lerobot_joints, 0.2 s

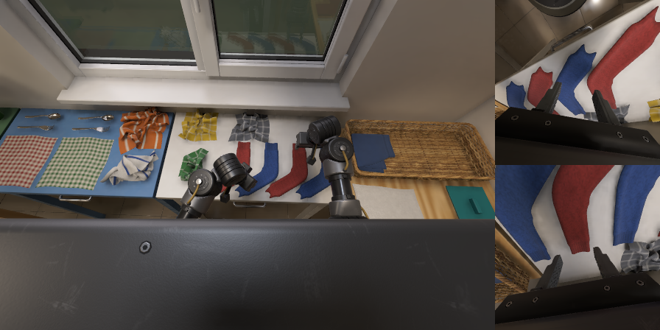R joints 11 1 -1 93 -20 -88 23, 535 -237 897, 28 -1 -96, 3 100 0, 59. L joints 1 -4 -27 104 -35 -87 20, 394 5 896, 24 -22 -95, 67 74 0, 59. Torso joints 931. Base. Head 0 64. Camera 112 1 1605, 44 0 -90, 0 -100 0
{"right_j1.pos": 11.2, "right_j2.pos": 1.2, "right_j3.pos": -1.2, "right_j4.pos": 93.4, "right_j5.pos": -19.8, "right_j6.pos": -88.1, "right_j7.pos": 22.7, "right_grip.pos": 54, "left_j1.pos": 0.6, "left_j2.pos": -3.9, "left_j3.pos": -27.1, "left_j4.pos": 103.6, "left_j5.pos": -34.6, "left_j6.pos": -87.1, "left_j7.pos": 19.5, "left_grip.pos": 54, "t1.pos": 930.5, "forward.pos": 0.0, "left.pos": 0.0, "turn_left.pos": 0.0, "pan.pos": 0.1, "tilt.pos": 64.2}

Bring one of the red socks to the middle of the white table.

{"right_j1.pos": 12.3, "right_j2.pos": 2.6, "right_j3.pos": -3.0, "right_j4.pos": 90.9, "right_j5.pos": -18.8, "right_j6.pos": -84.3, "right_j7.pos": 23.7, "right_grip.pos": 49, "left_j1.pos": 3.3, "left_j2.pos": -4.4, "left_j3.pos": -33.0, "left_j4.pos": 99.3, "left_j5.pos": -34.2, "left_j6.pos": -84.2, "left_j7.pos": 20.1, "left_grip.pos": 49, "t1.pos": 930.5, "forward.pos": 0.0, "left.pos": 0.0, "turn_left.pos": 0.0, "pan.pos": 0.0, "tilt.pos": 64.2}
